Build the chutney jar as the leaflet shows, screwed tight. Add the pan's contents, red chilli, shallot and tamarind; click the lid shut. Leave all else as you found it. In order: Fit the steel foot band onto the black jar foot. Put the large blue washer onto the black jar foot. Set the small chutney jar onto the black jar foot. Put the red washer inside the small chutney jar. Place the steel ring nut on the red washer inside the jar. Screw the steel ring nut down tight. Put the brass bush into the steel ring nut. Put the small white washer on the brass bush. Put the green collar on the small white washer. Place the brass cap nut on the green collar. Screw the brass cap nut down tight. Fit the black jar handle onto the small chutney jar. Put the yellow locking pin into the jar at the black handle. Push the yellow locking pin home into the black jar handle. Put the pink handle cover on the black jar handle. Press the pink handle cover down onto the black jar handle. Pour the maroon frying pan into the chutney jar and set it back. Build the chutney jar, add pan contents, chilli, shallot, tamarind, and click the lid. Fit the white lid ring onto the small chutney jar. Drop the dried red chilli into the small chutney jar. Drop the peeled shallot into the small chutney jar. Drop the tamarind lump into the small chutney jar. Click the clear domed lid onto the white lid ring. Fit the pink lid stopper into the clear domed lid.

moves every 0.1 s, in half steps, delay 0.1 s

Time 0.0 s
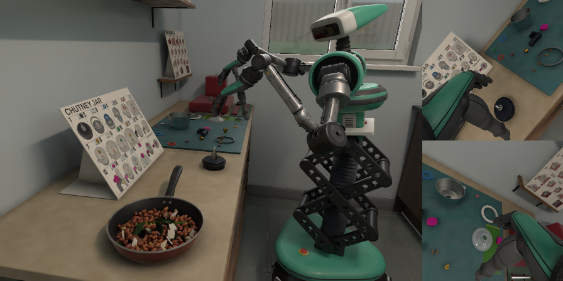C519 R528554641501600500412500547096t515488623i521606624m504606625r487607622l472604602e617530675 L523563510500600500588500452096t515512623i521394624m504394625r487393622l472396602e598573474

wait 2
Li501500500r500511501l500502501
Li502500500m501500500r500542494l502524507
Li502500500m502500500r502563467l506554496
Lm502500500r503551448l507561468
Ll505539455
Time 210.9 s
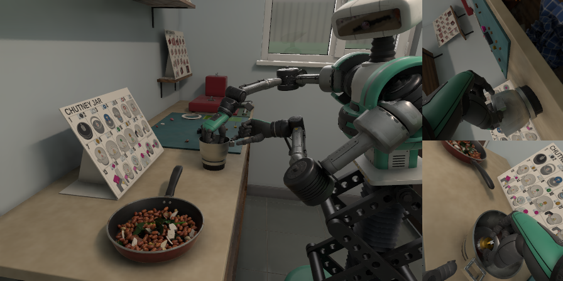C519 R506595502500600500418500443015t515526624i515567626m507544566r490541559l478540554e587537574 L530587508408532476525500403023t515480624i515427626m506457574r490460566l479461559e565582414

Ri500502500m500500502r500500502l501500502 L518404505
Rm500499505l501500504 L506388502e475470540
Rt500499500e498494500 L500386500
R500500500r500500502l500500502 L500500500
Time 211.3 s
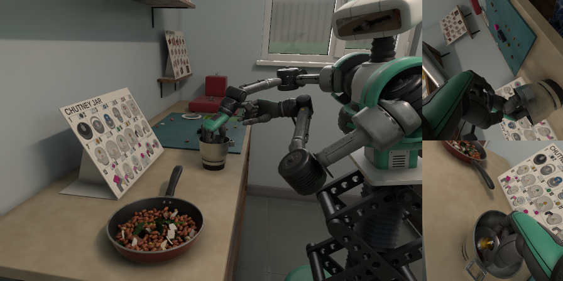C519 R506595502500600500418500443015t515526624i515569626m507544570r490541561l479539556e587537574 L534566509408532476525500403023t515480624i515427626m506457574r490460566l479461559e563579421

Rm500500502l500500502
Rr500500502l500500502 L500532498t500499500
Rr500499501
Rr500499501
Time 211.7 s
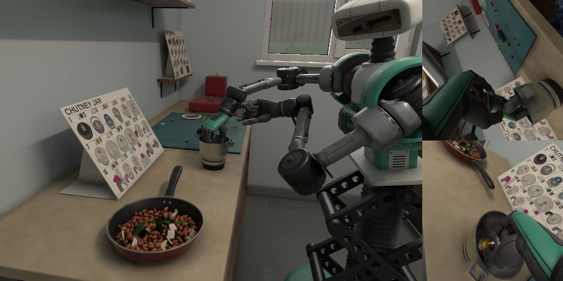C519 R506595502499600500418500443016t515525624i515569626m507543572r491541563l479539558e587536575 L534569509408532476525500403022t516479624i515427626m506457574r490460566l479461559e562579422

Rl500500501
R500484500 L501500484
R500458500 L499500458
R500438500r500500501 L499502434
R502432498m499500501 L497504418
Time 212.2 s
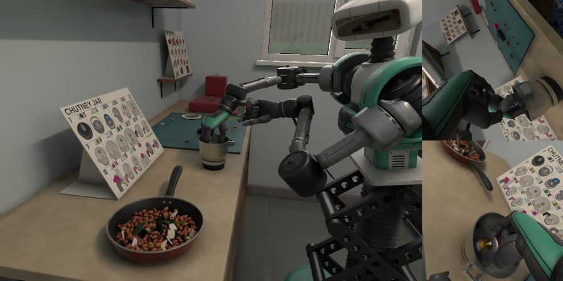C519 R506591502499600500418500443016t515525624i515569626m507543572r491540564l479539559e587535575 L534569505408532476525500403022t516479624i515427626m506457574r490460566l479461559e562580418

R507438517500504500500m499500502r500500502 L491520408500498496500
R520452551500508500500 L480544407499496488500
R531466584502516500500 L474560408499492482500e522496396
R539478605502522500500 L472560408498488478500
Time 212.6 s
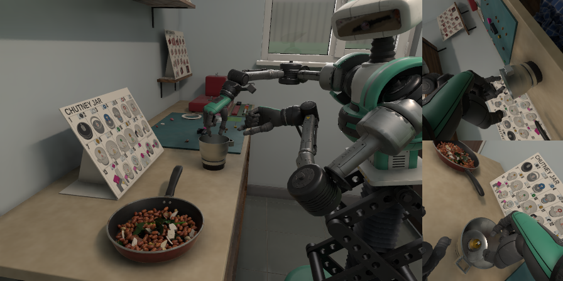C519 R508579507499600500416499445016t515525624i515570626m506543574r491540566l479539559e591531578 L532574487410535475526499403022t516479624i515427626m506457574r490460566l479461559e564581398

R541484615502524500500 L470556404500486472500
R544486617502526500500 L470554402501484468500
R543486615502526500500 L466536398503480464500
R544486617502526500500 L463510395507476461500
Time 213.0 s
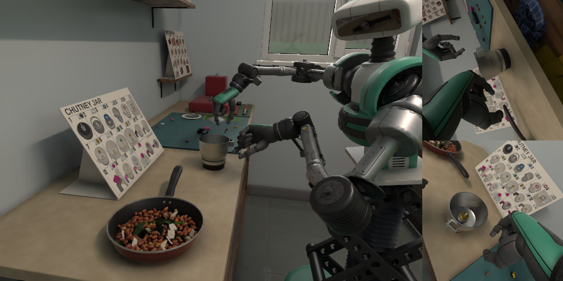C519 R516575531498600502408499461016t515525624i515570626m506543574r491540566l479539559e609530588 L526587466421552468534493406022t516479624i515427626m506457574r490460566l479461559e571578378

R542484617502526500500 L464476399513472459500e507448435
R542486617502526498500 L464448407517470459500
R542484617504526500500 L467430418521468460500
R544486617504526500500 L472428426525468462500
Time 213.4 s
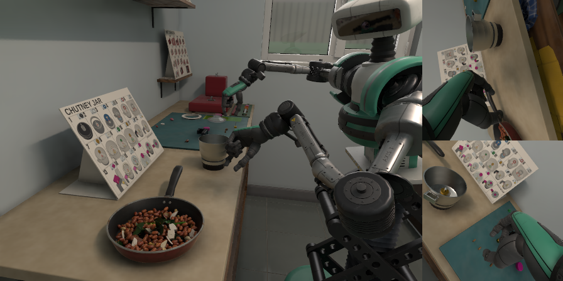C519 R525571556498600503402499479016t515525624i515570626m506543574r491540566l479539559e628529592 L519584445446574461548489413022t515479624i515427626m506457574r490460566l479461559e573568364

R544486617502526500500 L474430432529468464500
R542484617502526500500 L475434434531468467500
R542484617502524500500 L475436436534468469500
R541484615502524500500e542502495 L477440438536468473500
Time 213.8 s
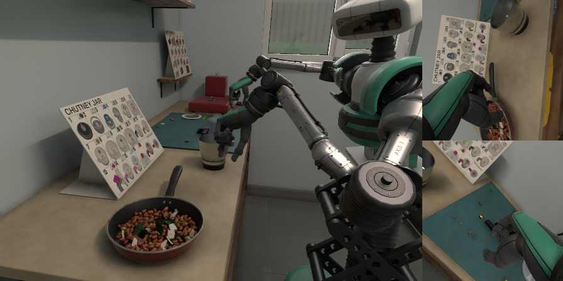C519 R534568581499600505400499498016t515525624i515570626m506543574r491540566l479539559e642528591 L515570430476592469564491424022t515479624i515427626m506457574r490460566l479461559e573561358

R542486617504526500500e534504495 L481446443536472479500
R542486617504526500500e528504496 L486456451531478483500
R542482617504526502500e520502496 L489466461523482490500
R542484617502526502500 L492478473517488493500
